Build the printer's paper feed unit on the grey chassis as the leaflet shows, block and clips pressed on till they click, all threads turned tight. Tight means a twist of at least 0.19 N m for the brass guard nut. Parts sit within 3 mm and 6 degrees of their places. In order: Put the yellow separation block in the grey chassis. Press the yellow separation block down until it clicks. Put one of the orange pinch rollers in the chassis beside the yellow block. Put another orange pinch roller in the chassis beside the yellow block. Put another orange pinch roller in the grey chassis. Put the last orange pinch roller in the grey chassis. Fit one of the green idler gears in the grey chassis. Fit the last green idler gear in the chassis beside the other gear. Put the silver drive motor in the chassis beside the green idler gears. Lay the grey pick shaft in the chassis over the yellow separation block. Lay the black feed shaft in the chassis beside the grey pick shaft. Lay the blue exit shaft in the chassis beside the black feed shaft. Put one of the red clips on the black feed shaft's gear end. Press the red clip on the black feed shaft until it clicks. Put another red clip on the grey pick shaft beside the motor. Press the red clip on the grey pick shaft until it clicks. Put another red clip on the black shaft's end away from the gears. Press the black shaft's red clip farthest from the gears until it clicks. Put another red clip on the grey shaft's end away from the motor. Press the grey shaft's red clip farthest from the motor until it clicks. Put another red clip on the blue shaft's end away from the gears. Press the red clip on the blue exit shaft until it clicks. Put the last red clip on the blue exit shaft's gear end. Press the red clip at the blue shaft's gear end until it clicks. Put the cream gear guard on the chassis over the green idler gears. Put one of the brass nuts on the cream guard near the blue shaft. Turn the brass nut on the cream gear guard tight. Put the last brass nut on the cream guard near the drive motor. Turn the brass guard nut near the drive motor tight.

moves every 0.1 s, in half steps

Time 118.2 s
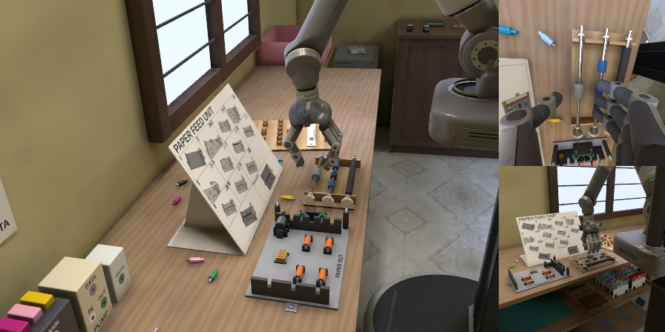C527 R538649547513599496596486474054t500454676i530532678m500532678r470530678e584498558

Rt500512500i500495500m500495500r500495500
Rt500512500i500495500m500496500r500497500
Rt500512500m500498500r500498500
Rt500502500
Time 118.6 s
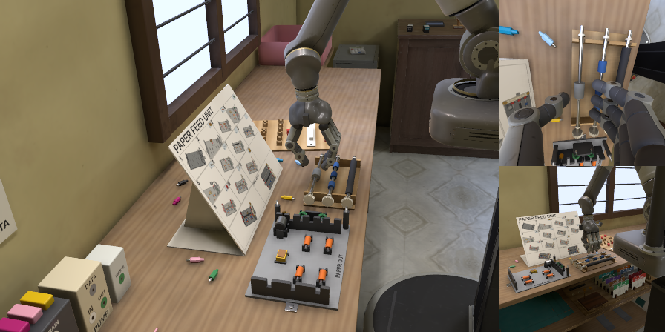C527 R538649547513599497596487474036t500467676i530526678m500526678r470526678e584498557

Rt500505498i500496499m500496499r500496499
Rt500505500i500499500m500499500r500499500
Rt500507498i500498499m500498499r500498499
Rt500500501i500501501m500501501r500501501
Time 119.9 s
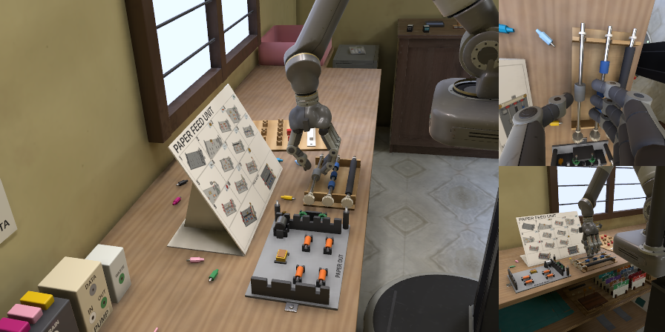C527 R538653547513599497596486474030t500472676i530525678m500525678r470525678e582500559

R500538502498500500500e475528526
R500530500e482522519
R500518498e490514512
hold
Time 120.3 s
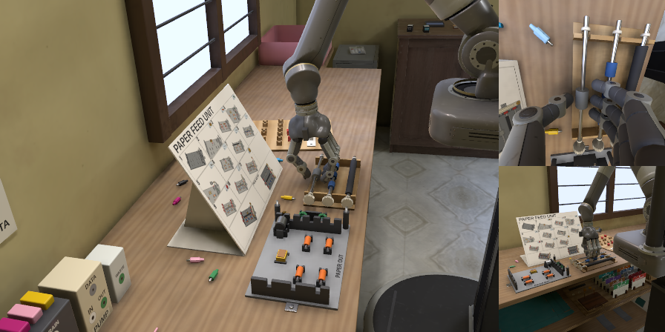C527 R538659547514599496596486474030t500472676i530525678m500525678r470525678e578505564

R502502500
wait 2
Rt500505500i500495500m500495500r500495500
hold
Rt500505500i500495500r500495500
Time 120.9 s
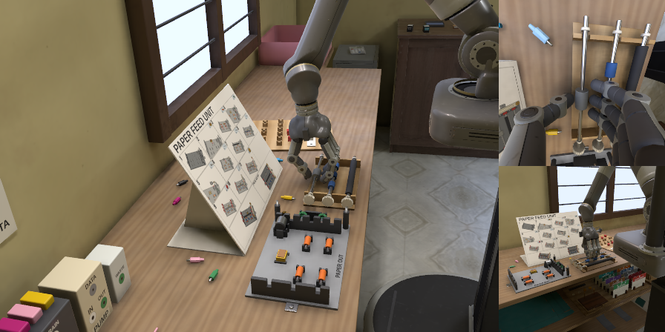C527 R538659547513599496596486474024t500475676i530522678m500523678r470522678e577505564

Rt500505500i500495500m500495500r500495500
Rt500501500i500495500m500499500r500495500
Ri500495500r500495500
Rt500499500i500495500r500495500
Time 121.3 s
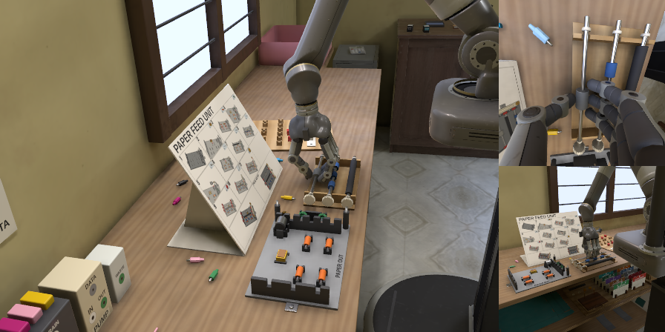C527 R538659547513599496596486474021t500477676i530518678m500522679r470518678e577505564

Ri500495500r500495500
Ri500495500r500495500
Ri500495500r500495500
Rt500501500i500499500r500499500
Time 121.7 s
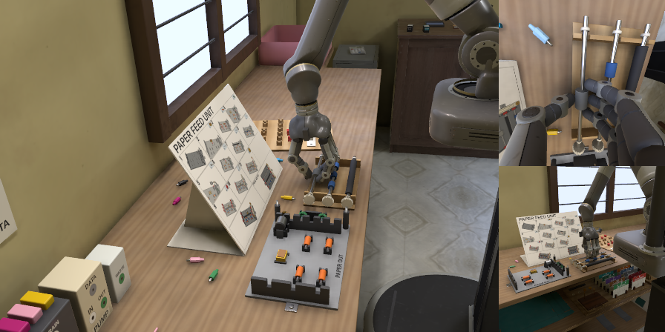C527 R538659547513599496596486474022t500476676i530512679m500521678r470512679e577505564

Rt500509497i500497498m500496499r500497498
Rt500518493i500493496m500491497r500493496
Rt500525489i500488495m500487496r500488495
R500496500i500488495r500488495
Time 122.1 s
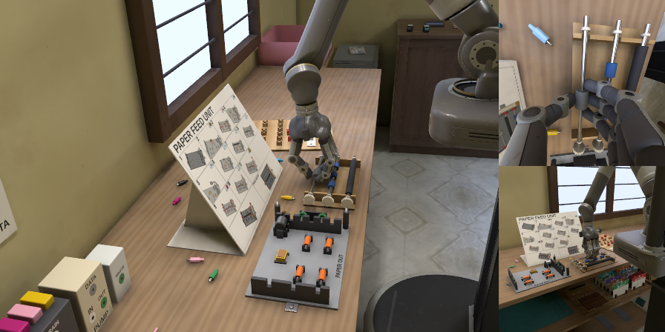C527 R538659547513599496596486474018t500479675i530512678m500520678r470512678e577505564

R500488500i500487495m500487495
R500478500e516490511
R500462500e528482515
R500458502i500488495e529480507
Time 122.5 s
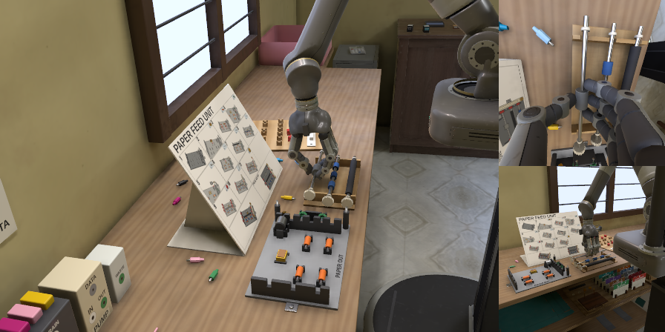C527 R538654547513599496596486474018t500479675i530512678m500520678r470512678e581503565

R500476500
R500494500
hold
hold
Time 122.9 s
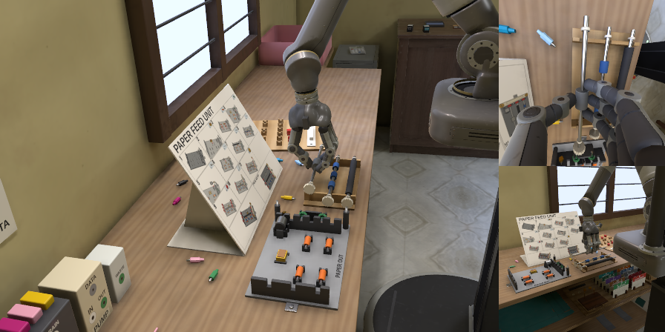C527 R538651547513599496596486474018t500479675i530512678m500520678r470512678e583501565

R504492478500522500500
R507484452502544500500
R508478432502562502500
R510476423502576502500
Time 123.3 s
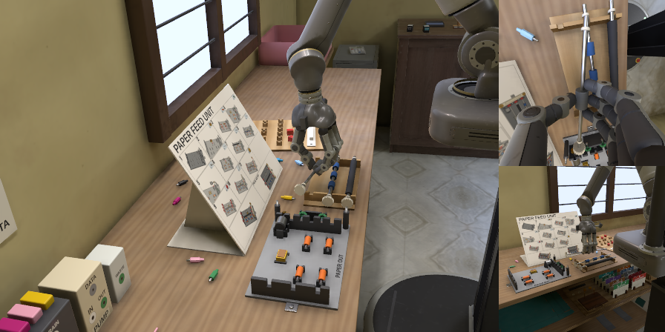C527 R539648538511599493584487447018t500479675i530512678m500520678r470512678e585498560

R506478420502580502500
R500484419502580502500
R492488419502582502500
R488492421502582500500
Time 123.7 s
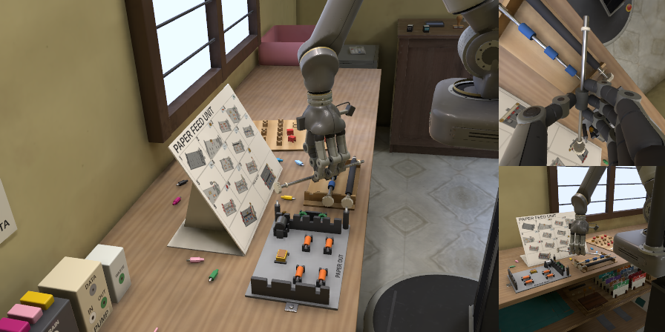C527 R539644522505599491544490411018t500479675i530512678m500520678r470512678e589493546

R486494422500582500500
R483494424502582500500
R481496425502582500500
R475498424502580500500
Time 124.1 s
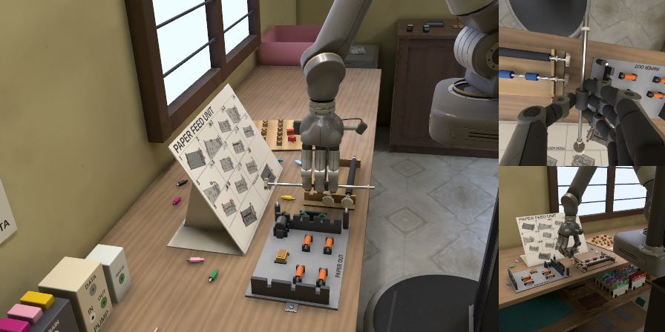C527 R535643503498600492474492404018t500479675i530512678m500520678r470512678e589493531

R468502427502580500500e496514420
R464504427502582498500e495520416
R464506427500582498500e494526420
R462506428500580500500e495530424
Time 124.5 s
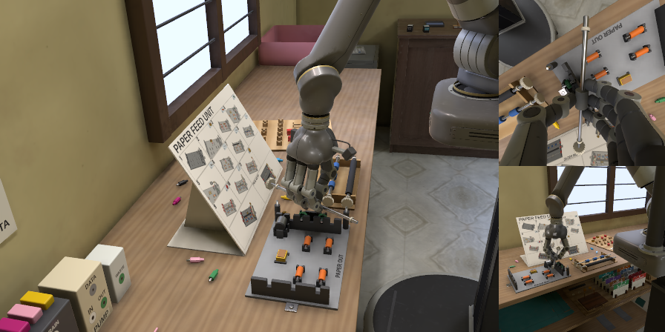C527 R527644486496600496422494438018t500479675i530512678m500520678r470512678e587498513

R456506431502580498500
R449508432502582498500
R443510433500582500500
R442510439498576500500
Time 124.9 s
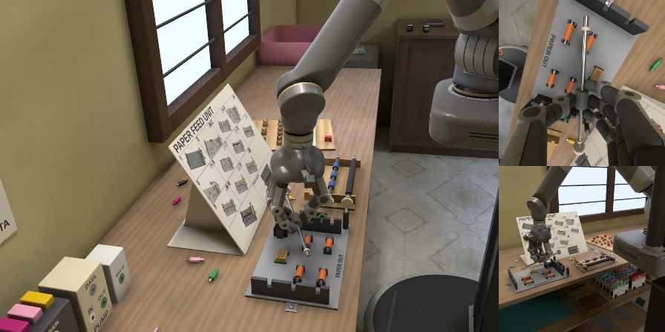C527 R518646473496600500401496488018t500479675i530512678m500520678r470512678e585508496

R455516455498556500500
R474522475500534500500
R490516490500516500500
hold
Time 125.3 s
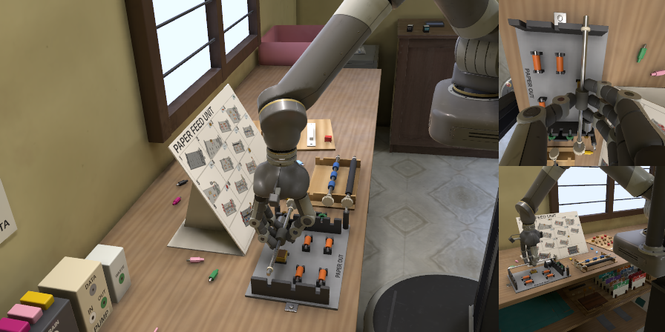C527 R509650464497600501404497527018t500479675i530512678m500520678r470512678e582516489

hold
hold
R500504500
R500512502500500502500
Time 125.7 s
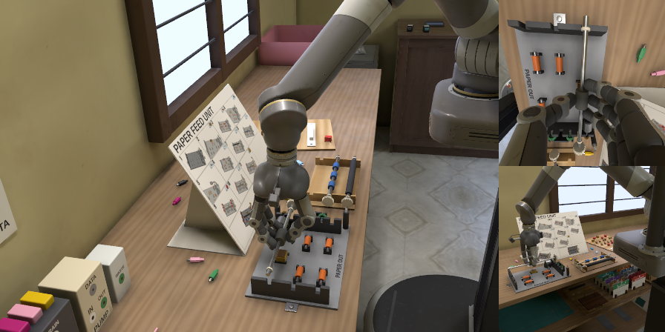C527 R509650464497600501404497527018t500479675i530512678m500520678r470512678e581516489

R500516502
R502518500t500521491m500487495r500487495
R502520500
R500520500
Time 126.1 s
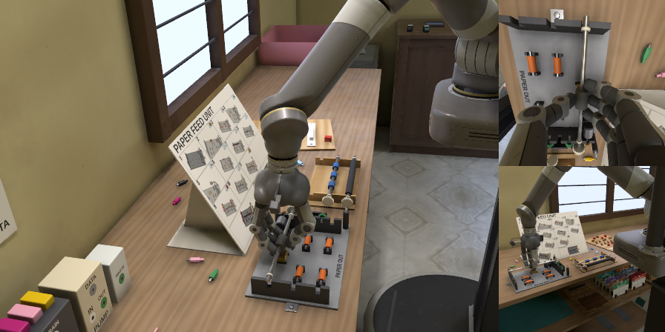C527 R509654464496600501404496527018t500479675i530512678m500520678r470512678e580518488

R500516500
R500510500
R500504502
hold
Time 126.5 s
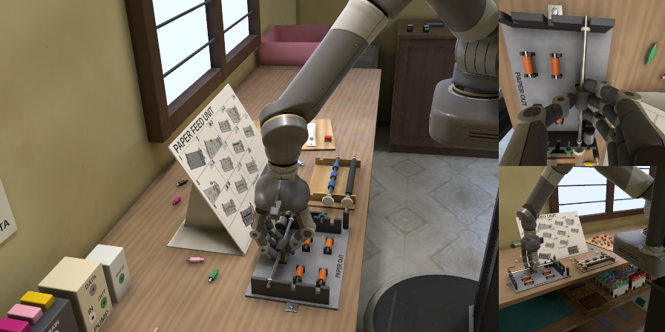C527 R509657464496600501404496527018t500479675i530512678m500520678r470512678e579520487

hold
R500500500
Rt500516494i500491496m500490496r500490496
Rt500506498i500497499m500497499r500497499
Rt500499500i500501500m500501500r500501500
Rt500498500i500502500m500502500r500502500
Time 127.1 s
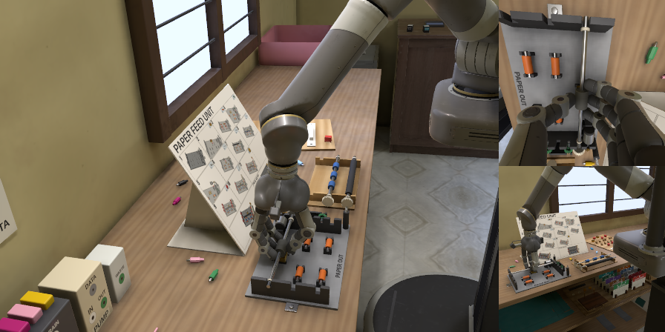C527 R509657464496600501404496526020t500477676i530512678m500520678r470512678e579520487

Rt500497500i500503500m500503500r500503500
Rt500496500i500504500m500504500r500504500
Rt500494500i500510500m500505500r500511500
Rt500496500m500502500
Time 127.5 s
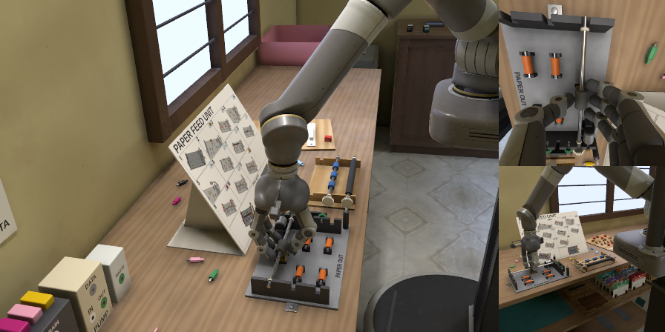C527 R509657464496600501404496527028t500473676i530517678m500524678r470517678e579520487

Rt500499500i500507500r500507500
Rt500502500m500499500
hold
Ri500501500
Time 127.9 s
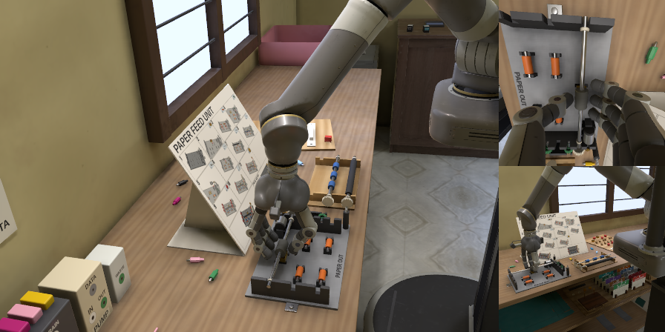C527 R509657464496600501404496527029t500473676i530524678m500525678r470524678e579520487

hold
hold
hold
hold
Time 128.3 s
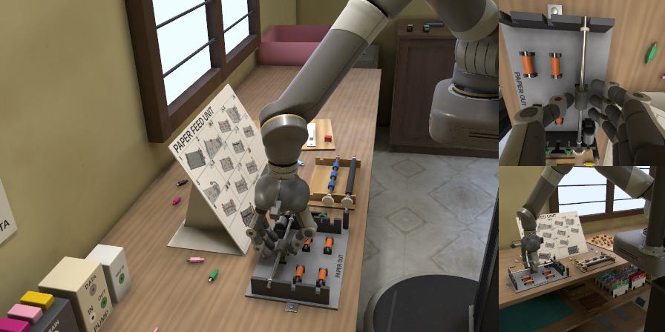C527 R509657464496600501404496527028t500474676i530524678m500525678r470524678e579520487

hold
hold
hold
R500480500
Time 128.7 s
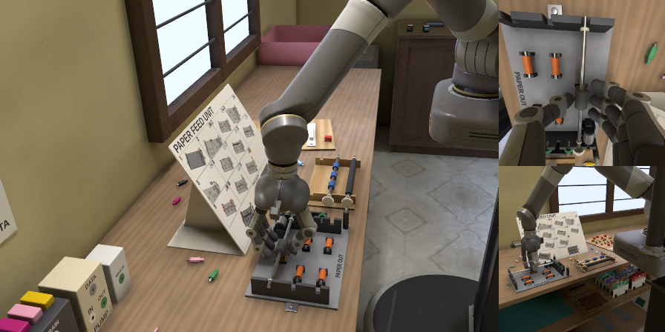C527 R509657464496600501404496527028t500474676i530524678m500525678r470524678e579520487

R505460505
R521448530502500498500
R540446560507500497500
R554460583509500497500
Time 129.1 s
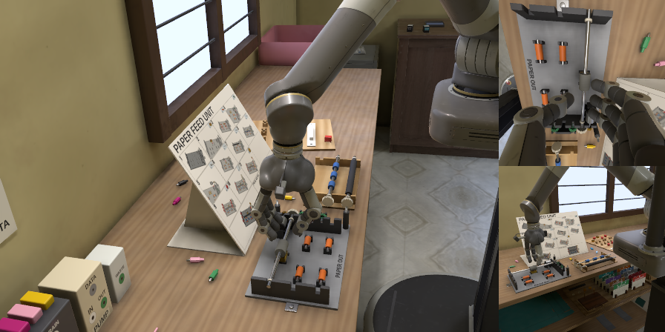C527 R514647471497600503404496526028t500474676i530524678m500525678r470524678e585511492

R564480595511500498500
R567490600511500496500
R567492600511500496500
R567494601511500496500e535468522
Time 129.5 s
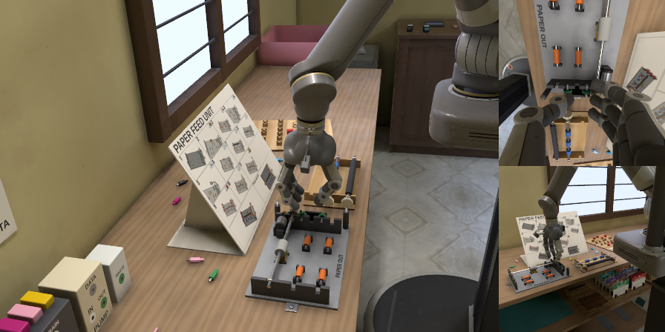C527 R528643492498600510404496526028t500474676i530524678m500525678r470524678e593500500

R567498601511500496500
R567502600513500496500
R567506601513500496500
R565508599511500496500
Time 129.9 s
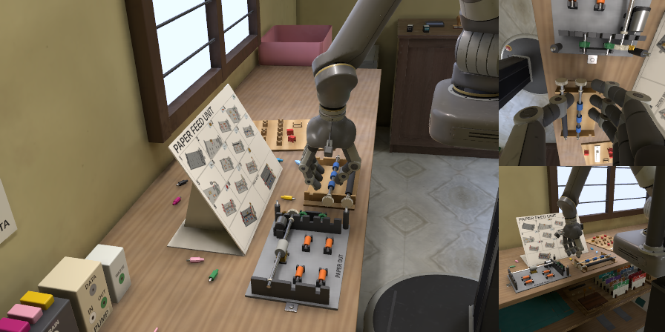C527 R544644515500598518403496525028t500474676i530524678m500525678r470524678e600494505

R565510599511502496500
R565510599513502496500
R563510593511500496500
R547516567509500497500
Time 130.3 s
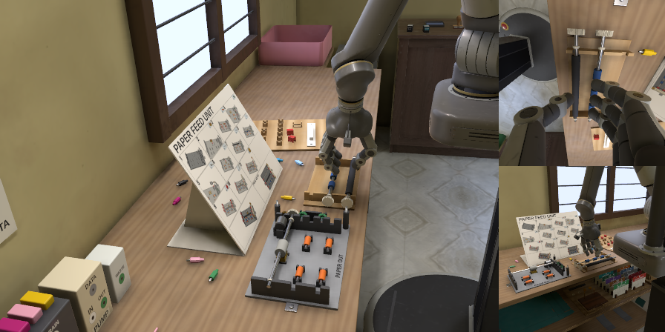C527 R558646537503597525403496526028t500474676i530524678m500525678r470524678e602491510

R527522541506500499500
R511516518
hold
hold
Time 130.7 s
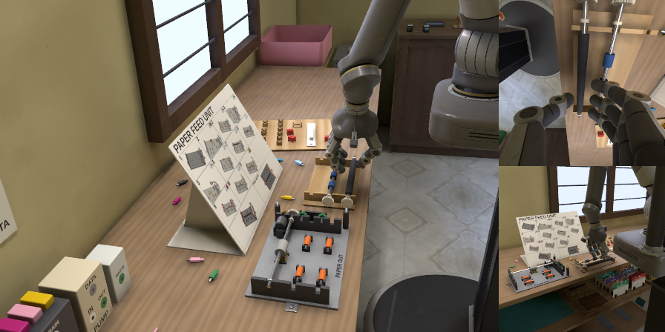C527 R562649543503596527403496526028t500474676i530524678m500525678r470524678e599493509

R500500500
R500502500i500499500r500499500
R500512500m500499500
R500524500
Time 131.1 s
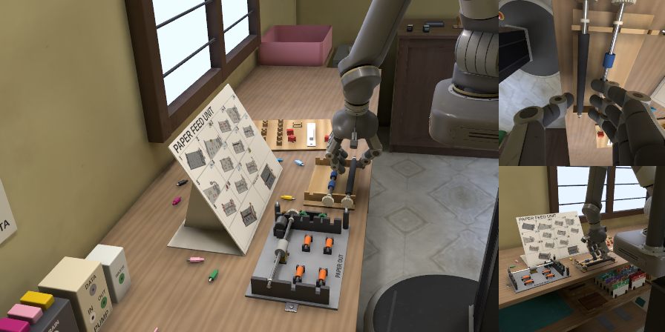C527 R562650543503596527403496526028t500474676i530524678m500524678r470524678e598494508

R498534500500500498500
R498538500
R500532500
R500522500
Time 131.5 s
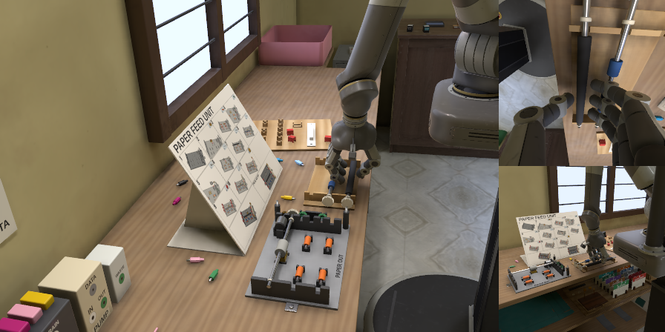C527 R562658543505596528403497526027t500474676i530523678m500524678r470523678e590499505

hold
R500506500
Ri500502501
hold
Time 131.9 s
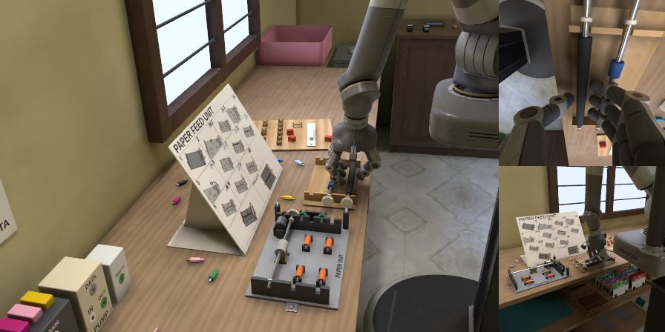C527 R562658542503596527403496526027t500474676i530522678m500524678r470523678e590499506

Ri500503501
R500506500
R500508500i500503501
hold
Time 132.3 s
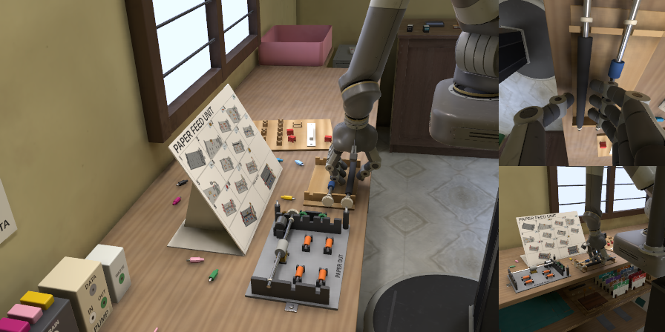C527 R562658542502596527404495526027t500474676i530522678m500524678r470523678e590499506

Ri500503501
Ri500504501
hold
Rt500504500i500498501m500496500r500496500
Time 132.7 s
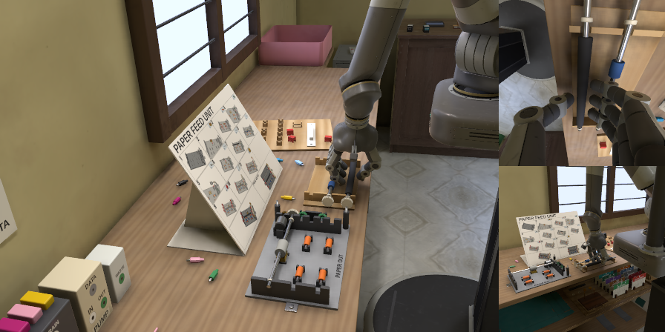C527 R562658542502596527404495526027t500474676i530523678m500524678r470523678e590499506

Rt500505500i500496500m500495500r500495500
Rm500495500r500495500
Rt500505500i500496500m500495500r500495500
Rt500505500i500497501m500495500r500495500
